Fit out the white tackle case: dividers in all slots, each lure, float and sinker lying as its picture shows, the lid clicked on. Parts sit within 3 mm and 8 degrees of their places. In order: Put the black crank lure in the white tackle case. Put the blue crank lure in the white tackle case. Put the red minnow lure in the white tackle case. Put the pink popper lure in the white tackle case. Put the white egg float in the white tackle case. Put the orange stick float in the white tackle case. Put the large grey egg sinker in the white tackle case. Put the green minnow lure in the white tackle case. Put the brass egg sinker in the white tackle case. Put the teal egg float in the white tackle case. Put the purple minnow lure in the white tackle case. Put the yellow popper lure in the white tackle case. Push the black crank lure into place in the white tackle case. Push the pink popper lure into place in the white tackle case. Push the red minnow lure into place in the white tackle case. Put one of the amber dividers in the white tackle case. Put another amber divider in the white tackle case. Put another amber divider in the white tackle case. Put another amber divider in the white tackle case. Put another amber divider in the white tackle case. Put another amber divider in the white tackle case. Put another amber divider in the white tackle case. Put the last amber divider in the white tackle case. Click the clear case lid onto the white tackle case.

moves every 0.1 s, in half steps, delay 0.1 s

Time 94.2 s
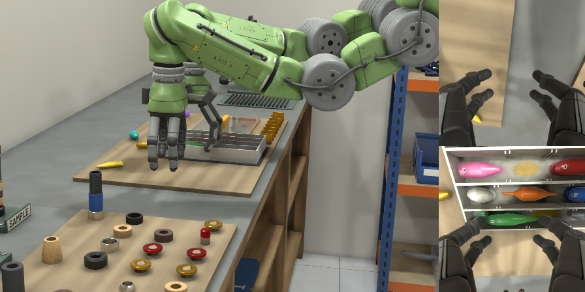C515 R486605634499600494598500480082t518452647i518549647m482544647r482457647e559550664 L477598585500600500490500401064t518540646i518460646m482461646r482539646e551559583

R502516500
R502508500
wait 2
Rt500501500i500499500
hold
Rt500499500i500501500
Rt500498500i500501500m500502500r500498500
Rt500498500i500502500m500503500r500497500
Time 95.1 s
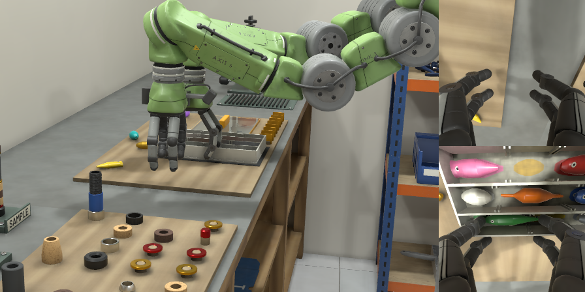C515 R486607634499600494598500480083t518451647i518550647m482544647r482457647e559551664 L477598585500600500490500401064t518540646i518460646m482461646r482539646e551559583

Rt500497500i500504500m500505500r500495500
Rm500506500r500492500
Ri500501500m500505500
hold
hold
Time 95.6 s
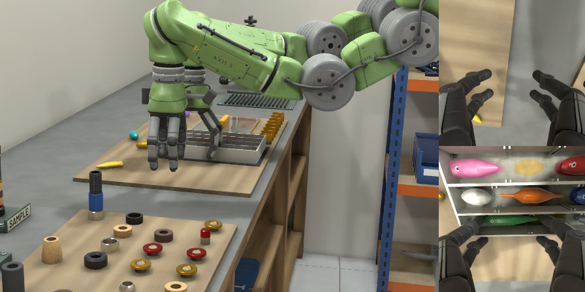C515 R486607634499600494598500480089t518448647i518553647m482552647r482448647e559551664 L477598585500600500490500401064t518540646i518460646m482461646r482539646e551559583

hold
R504496501503500507500
R506492501505500515500
R508488502505502524500
R508484500506502530500
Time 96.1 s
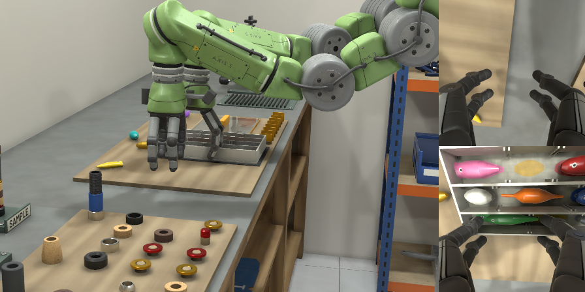C515 R486606634488599496597511480089t518448647i518553647m482552647r482448647e565554665 L477598585500600500490500401064t518540646i518460646m482461646r482539646e551559583

R504486501505502526500
R499490504504500517500
R489496504
R485500505
R483498504
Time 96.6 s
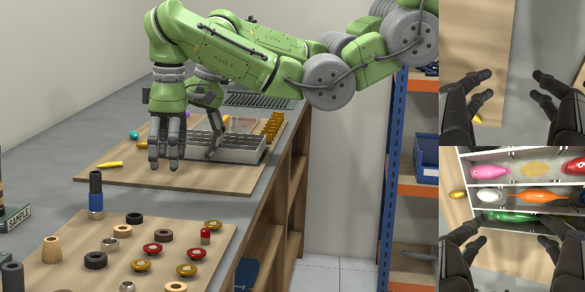C515 R484604634475597499595525480089t518448647i518553647m482552647r482448647e569557665 L477598585500600500490500401064t518540646i518460646m482461646r482539646e551559583

R483498504
R482498506
R484498507
hold
R500496502
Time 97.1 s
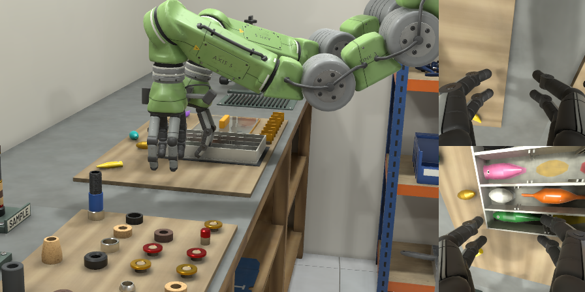C515 R479604635475597499595524480089t518448647i518553647m482552647r482448647e566555665 L477598585500600500490500401064t518540646i518460646m482461646r482539646e551559583

R504482501e500488500 Le498502500
R506466499
R506460499
R504462501
R502476500
